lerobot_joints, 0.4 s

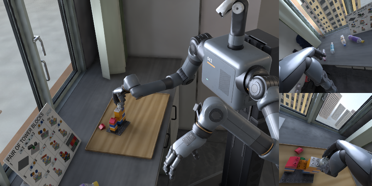R joints -5 29 -5 110 -9 -95 81, 465 -445 148, 3 -1 -100, 29 -96 2, 23, tips 16 26 123, 25 65 125, 6 66 124, -14 42 57. L joints 17 62 7 131 58 -97 36, 511 327 424, 0 0 -100, -100 0 0, 96, tips 17 13 122, 29 -106 123, 6 -107 125, -18 -107 121. Torso joints 736. Base. Camera 899 954 1240, -31 -76 -58, -91 42 -7
{"right_j1.pos": -4.7, "right_j2.pos": 28.8, "right_j3.pos": -4.9, "right_j4.pos": 110.2, "right_j5.pos": -9.0, "right_j6.pos": -94.8, "right_j7.pos": 81.0, "right_grip.pos": 23, "right_thumb_x.pos": 16.2, "right_thumb_y.pos": 26.5, "right_thumb_z.pos": 123.1, "right_index_x.pos": 25.1, "right_index_y.pos": 64.9, "right_index_z.pos": 124.8, "right_middle_x.pos": 5.6, "right_middle_y.pos": 66.1, "right_middle_z.pos": 124.2, "right_ring_x.pos": -13.5, "right_ring_y.pos": 42.3, "right_ring_z.pos": 56.9, "left_j1.pos": 16.6, "left_j2.pos": 61.5, "left_j3.pos": 7.3, "left_j4.pos": 130.9, "left_j5.pos": 57.7, "left_j6.pos": -97.1, "left_j7.pos": 36.3, "left_grip.pos": 100, "left_thumb_x.pos": 16.9, "left_thumb_y.pos": 12.7, "left_thumb_z.pos": 121.9, "left_index_x.pos": 29.1, "left_index_y.pos": -106.0, "left_index_z.pos": 123.5, "left_middle_x.pos": 5.6, "left_middle_y.pos": -106.9, "left_middle_z.pos": 124.6, "left_ring_x.pos": -18.0, "left_ring_y.pos": -107.0, "left_ring_z.pos": 121.0, "t1.pos": 736.1, "forward.pos": 0.0, "left.pos": 0.0, "turn_left.pos": 0.0}

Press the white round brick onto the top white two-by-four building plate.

{"right_j1.pos": -5.0, "right_j2.pos": 28.5, "right_j3.pos": -5.2, "right_j4.pos": 108.6, "right_j5.pos": -9.0, "right_j6.pos": -93.2, "right_j7.pos": 81.4, "right_grip.pos": 8, "right_thumb_x.pos": 21.6, "right_thumb_y.pos": 59.3, "right_thumb_z.pos": 110.1, "right_index_x.pos": 23.1, "right_index_y.pos": 45.9, "right_index_z.pos": 117.8, "right_middle_x.pos": 5.6, "right_middle_y.pos": 50.0, "right_middle_z.pos": 117.2, "right_ring_x.pos": -13.4, "right_ring_y.pos": 42.8, "right_ring_z.pos": 56.4, "left_j1.pos": 17.2, "left_j2.pos": 61.7, "left_j3.pos": 6.6, "left_j4.pos": 130.7, "left_j5.pos": 57.7, "left_j6.pos": -97.1, "left_j7.pos": 36.6, "left_grip.pos": 100, "left_thumb_x.pos": 16.9, "left_thumb_y.pos": 12.7, "left_thumb_z.pos": 121.9, "left_index_x.pos": 29.1, "left_index_y.pos": -106.0, "left_index_z.pos": 123.5, "left_middle_x.pos": 5.6, "left_middle_y.pos": -106.9, "left_middle_z.pos": 124.6, "left_ring_x.pos": -18.0, "left_ring_y.pos": -107.0, "left_ring_z.pos": 121.0, "t1.pos": 735.5, "forward.pos": 0.1, "left.pos": 0.0, "turn_left.pos": 0.0}
